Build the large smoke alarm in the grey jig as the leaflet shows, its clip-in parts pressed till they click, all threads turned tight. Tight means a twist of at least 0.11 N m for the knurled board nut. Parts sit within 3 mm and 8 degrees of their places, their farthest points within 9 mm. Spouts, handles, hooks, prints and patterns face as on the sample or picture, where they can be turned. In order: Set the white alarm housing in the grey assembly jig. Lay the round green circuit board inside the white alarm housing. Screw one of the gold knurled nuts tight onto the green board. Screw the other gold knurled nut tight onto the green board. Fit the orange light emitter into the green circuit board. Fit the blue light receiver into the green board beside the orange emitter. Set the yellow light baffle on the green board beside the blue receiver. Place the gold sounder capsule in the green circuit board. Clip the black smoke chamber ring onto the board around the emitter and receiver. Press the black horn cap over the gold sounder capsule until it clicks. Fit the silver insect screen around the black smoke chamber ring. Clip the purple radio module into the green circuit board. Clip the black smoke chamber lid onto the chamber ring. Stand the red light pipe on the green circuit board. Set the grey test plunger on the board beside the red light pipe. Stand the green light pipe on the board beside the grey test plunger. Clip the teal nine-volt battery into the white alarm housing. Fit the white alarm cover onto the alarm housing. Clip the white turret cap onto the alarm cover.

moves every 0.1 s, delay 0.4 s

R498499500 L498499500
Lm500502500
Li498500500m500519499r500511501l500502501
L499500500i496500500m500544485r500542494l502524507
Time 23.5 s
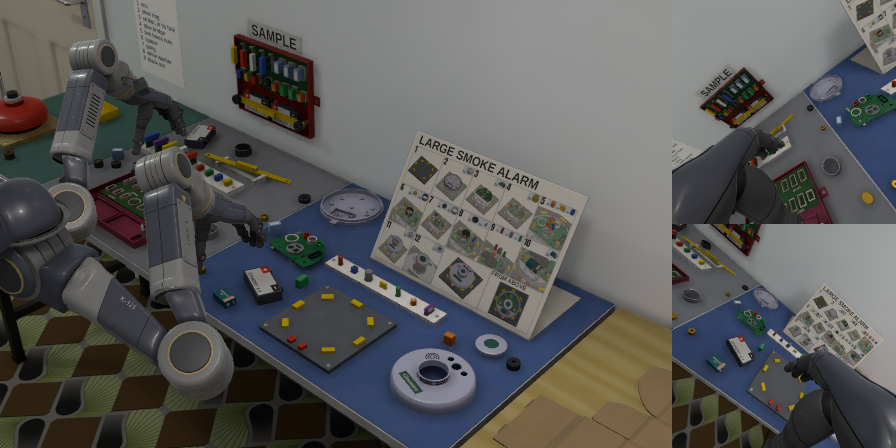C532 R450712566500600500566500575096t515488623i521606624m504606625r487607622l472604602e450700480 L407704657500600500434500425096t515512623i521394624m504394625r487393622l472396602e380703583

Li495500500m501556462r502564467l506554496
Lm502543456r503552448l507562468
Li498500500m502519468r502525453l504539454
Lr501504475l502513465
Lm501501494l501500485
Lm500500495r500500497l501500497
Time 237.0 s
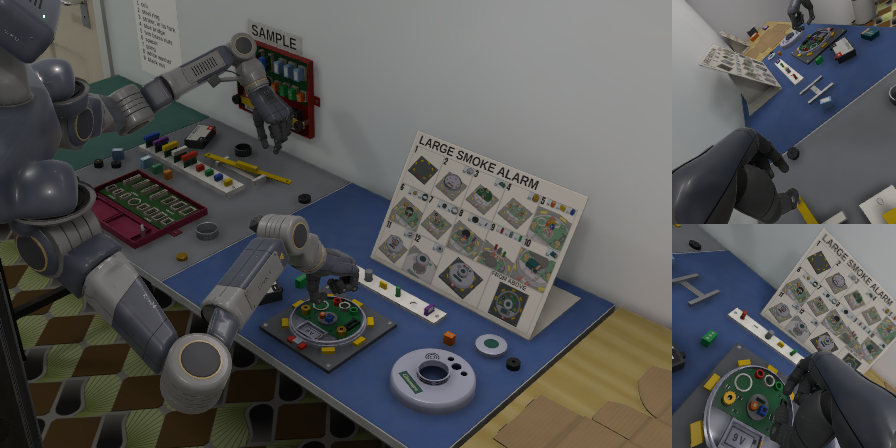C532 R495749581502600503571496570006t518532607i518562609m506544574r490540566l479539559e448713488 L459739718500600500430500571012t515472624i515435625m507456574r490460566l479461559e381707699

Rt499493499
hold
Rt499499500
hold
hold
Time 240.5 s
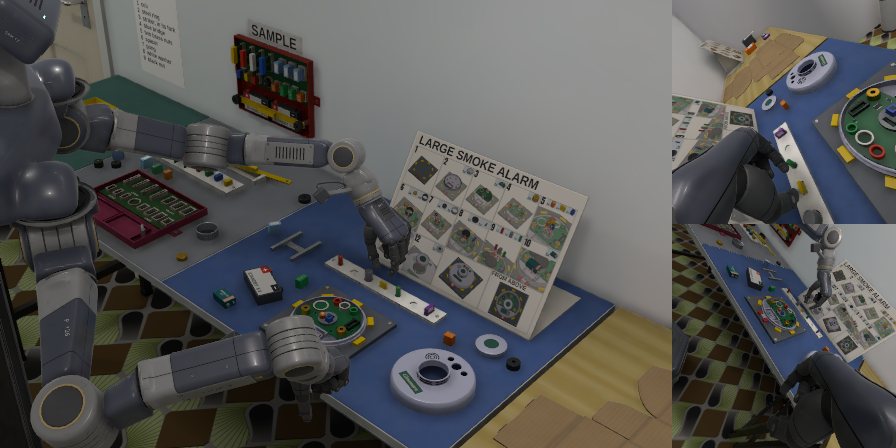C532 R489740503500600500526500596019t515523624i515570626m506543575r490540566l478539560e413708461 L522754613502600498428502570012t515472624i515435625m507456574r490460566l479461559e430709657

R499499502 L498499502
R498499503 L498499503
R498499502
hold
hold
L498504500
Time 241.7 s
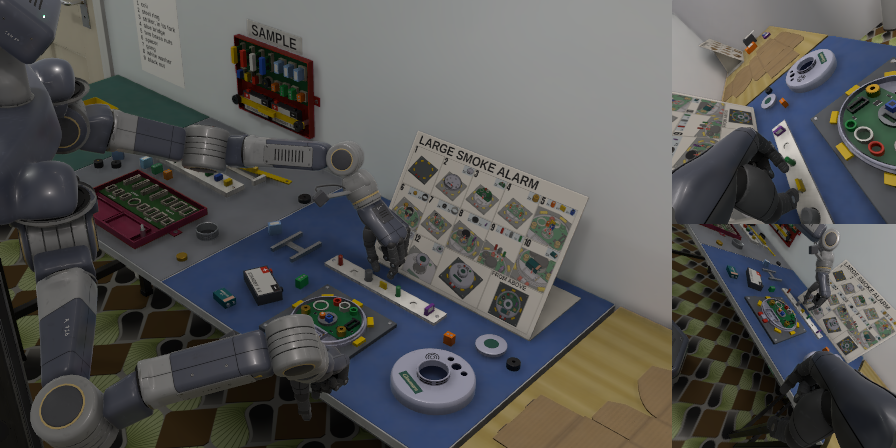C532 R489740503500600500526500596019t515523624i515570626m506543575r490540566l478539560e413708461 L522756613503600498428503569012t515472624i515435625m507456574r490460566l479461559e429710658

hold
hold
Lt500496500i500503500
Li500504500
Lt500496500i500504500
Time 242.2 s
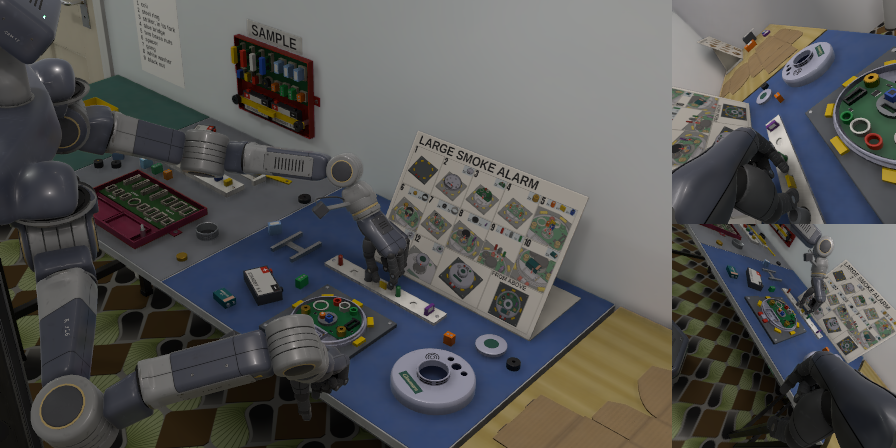C532 R489740503500600500526500596019t515523624i515570626m506543575r490540566l478539560e413708461 L522762613502600497427504569012t515472624i515435625m507456574r490460566l479461559e429712657

Lt500496500i500504500
Li500504500
Lt500499500i500503500
Lt501497499i501504499
Lt501494498i501506498m500500497r500500497l500500497
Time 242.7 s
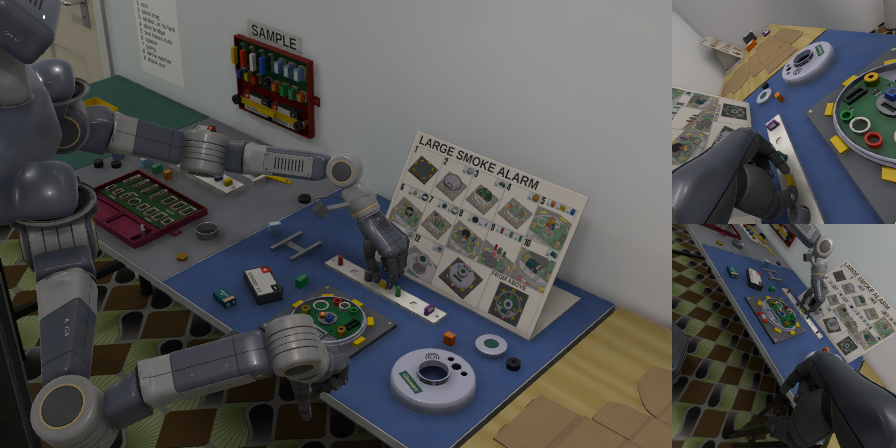C532 R489740503500600500526500596019t515523624i515570626m506543575r490540566l478539560e413708461 L521762614503600497427504569007t515468624i515438625m507456574r490460566l479461559e429712657

L499499500l501500497
L499496500t501492498i501507498m500500497r500500497
L499492501m500500497r500500497l501499498
L498491501m500500497r500500497l500500498
L498491501m500500497l500500498
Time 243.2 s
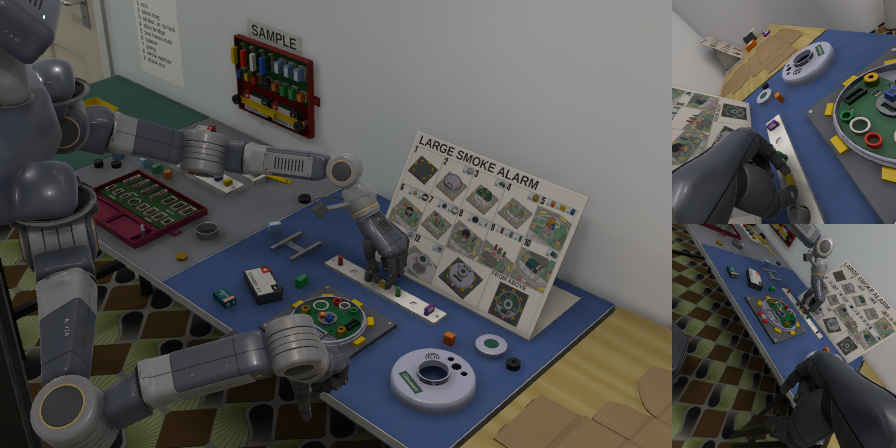C532 R489740503500600500526500596019t515523624i515570626m506543575r490540566l478539560e413708461 L521762613503600497427504569005t515467624i516440625m507456573r490460565l479461559e429712657

Lt500493498m500500497r500499497l500500498
hold
L499499500m500500497l500499498
hold
L499498500r499499499l500499499
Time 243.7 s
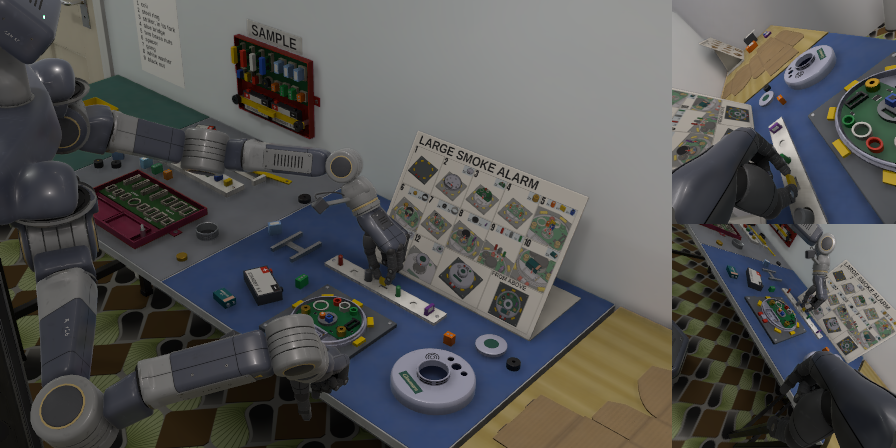C532 R489740503500600500526500596019t515523624i515570626m506543575r490540566l478539560e413708461 L521759613503600497427504569004t515467624i516440625m507456568r490460560l479460555e429711658

L498492501
L497485500
L493479494
L486476486
L476481475
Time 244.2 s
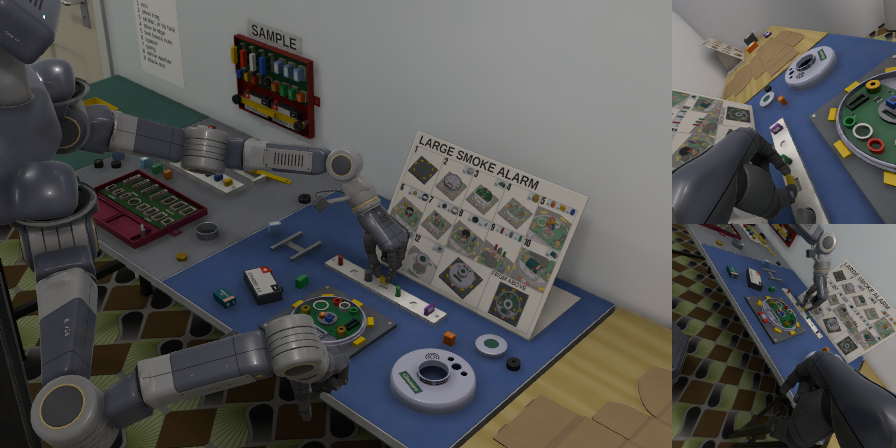C532 R489740503500600500526500596019t515523624i515570626m506543575r490540566l478539560e413708461 L522758613503600497427504569004t515467624i516440625m507456565r490459558l479459552e429711658

L467489467499499500500e493506509
L463496462
L464499462499499501500
L467505465
L471509469
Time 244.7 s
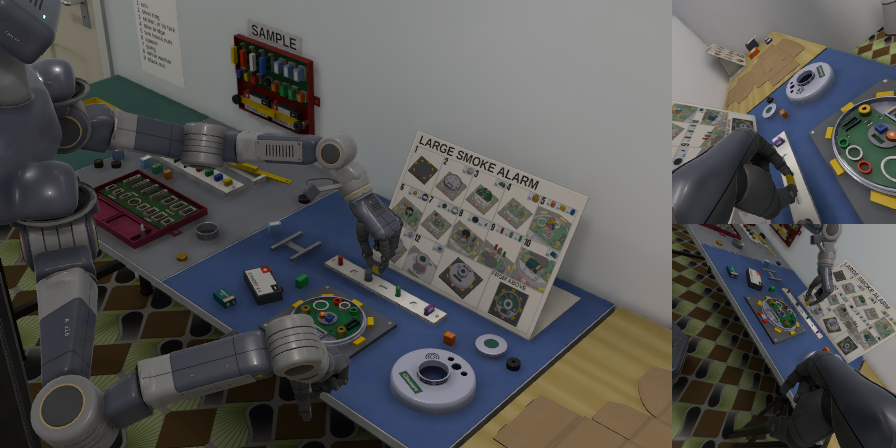C532 R489740503500600500526500596019t515523624i515570626m506543575r490540566l478539560e413708461 L516748607503600497427504569004t515467624i516440625m507456565r490458558l478459552e428710661

L480512480499500501500
L490512490
L496508497
Le500499501
hold
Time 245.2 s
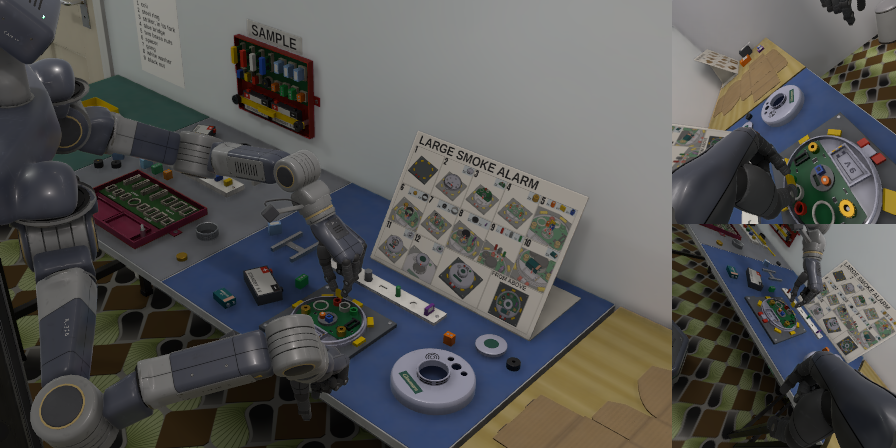C532 R489740503500600500526500596019t515523624i515570626m506543575r490540566l478539560e413708461 L498750588502600496426504567004t515467624i516440625m507456565r490458558l478459552e424716662

Lt502493499r500499499
L499499501500499499500
L499502501500498499500
L498506501500498500500
L498508501
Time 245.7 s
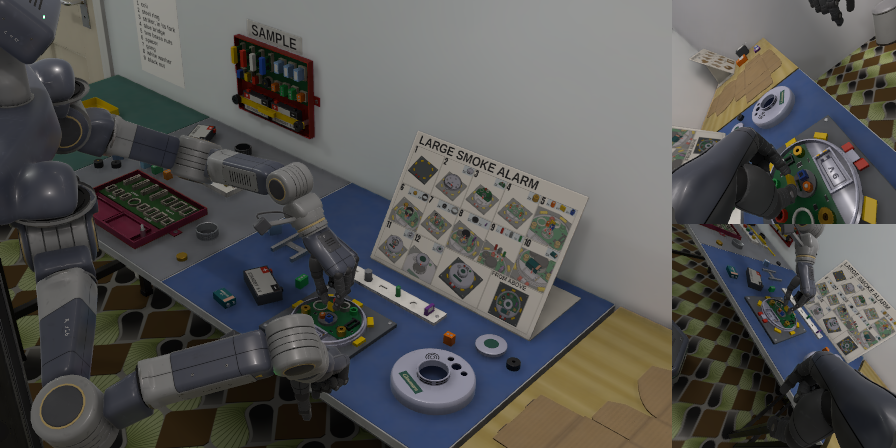C532 R489740503500600500526500596019t515523624i515570626m506543575r490540566l478539560e413708461 L496753585501600495426504567004t515467624i516440625m507456565r490458558l478459552e424718661

L499509501500499500500
L499508501
L499506501
L499503501
hold
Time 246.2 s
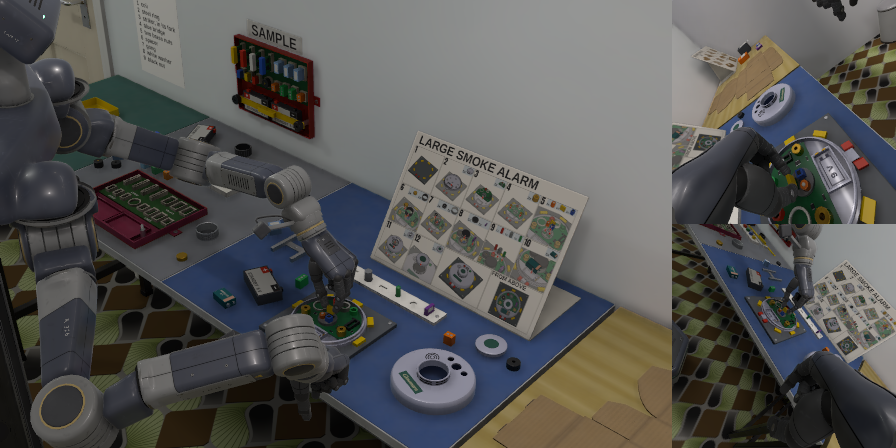C532 R489740503500600500526500596019t515523624i515570626m506543575r490540566l478539560e413708461 L495756585502600496425504566004t516467625i516440625m507456565r490458557l478459552e423719661

hold
R496500507500499500500e500498499 Lt500497499i500504499
R492500515500498500500e499500500 Lt501500500i500501500
R486500526500497500500e498504501 Lt500502500i500498500
R480501536501496500500e497507502 Lt500503500i500497500
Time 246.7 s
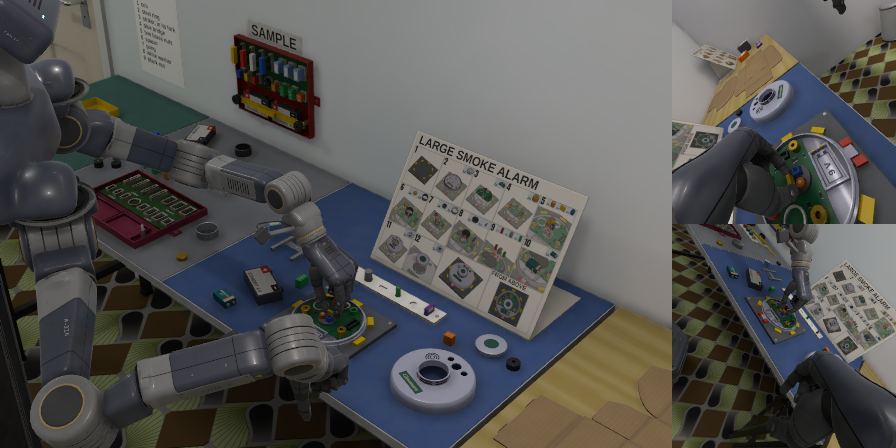C532 R489740503500600500526500596019t515523624i515570626m506543575r490540566l478539560e413708461 L495758585502600495424504565004t516467625i516440625m507456565r490458557l478459552e422720661

R476502542501496500500e497509503 Lt500504500i500496500
R475502545500495500500e501509504
R475502546500495500500e505508505 Lt500505501
R475502546501495500500e507507506 Lt500505501
R475502546501495500500e510506507 Lt500506501
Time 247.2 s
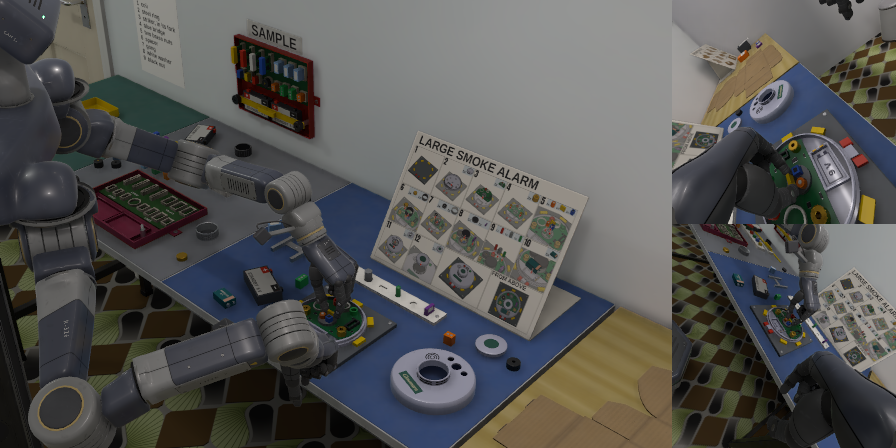C532 R483741514500600500522500598019t515523624i515570626m506543575r490540566l478539560e412709462 L496758585502600496424504565006t516467624i516438626m507456565r490458557l478459552e422720661

R475502546500495500500e514505507 L499499500t500502500m500500502r500500502l500500502
R474502546500495500500e518505509 L499492500
R474502546501495500500e521505511 L498485503t500499500
R475501546501495500500 L494479512500497500500m500500502r500501503l501501502
R475502546501495500500 L490478524499494500500t499502500i499497500m500499503r500502503l501502503
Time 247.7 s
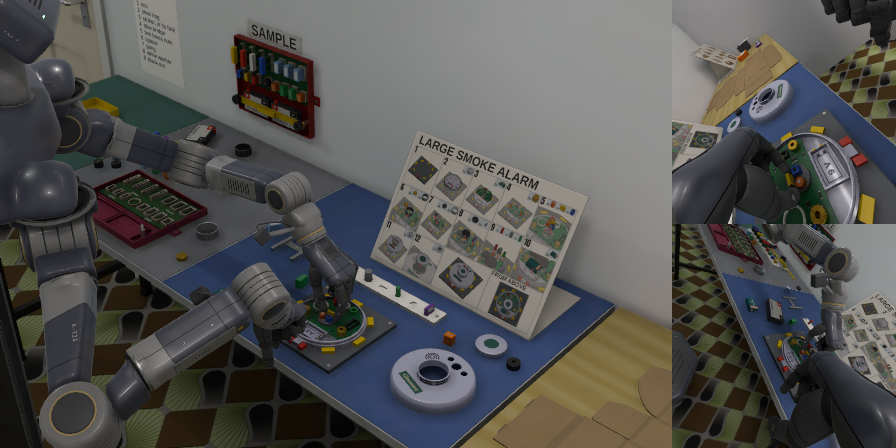C532 R470742538500600501513499599019t515523624i515570626m506543575r490540566l478539560e414713464 L495758585502600496424504565012t516472625i516435626m507456565r490458557l478459552e422720661

R474502546501495500500 L486483537500491500500t499511500i499489500m499499504r500501504e482501525
R474502547501495500500 L483492546500489500500t499515499i499484499r500502503l500501503e475505528
R475502546500495499500 L481497549500488500500r500501503e469509527
R474502546500494499500 L481500549500488501500m500500502r500500502e467511523
R475502546501495500500 L482500549501488501500t500503500m500502504r500500502l501500502e467510520
